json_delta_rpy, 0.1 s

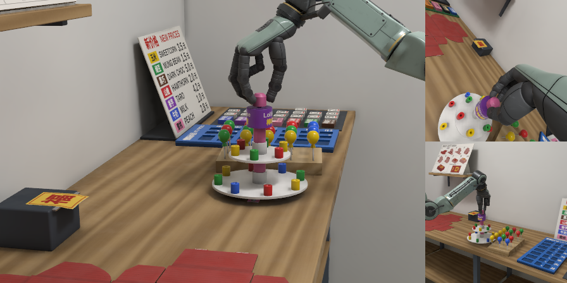R 650 -100 1063, 0 1 -100, 90 44 0, 22, tips 20 35 149, 31 75 150, 8 77 150, -13 51 68. Base. Camera 318 1330 1324, 28 -93 -24, -96 -29 -2

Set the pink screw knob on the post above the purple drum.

{"arm": {"position": {"x": 0.0, "y": 0.3, "z": 0.0}, "rotation": {"roll": 0.0, "pitch": 0.0, "yaw": -8.5}, "grip": 0.07}}
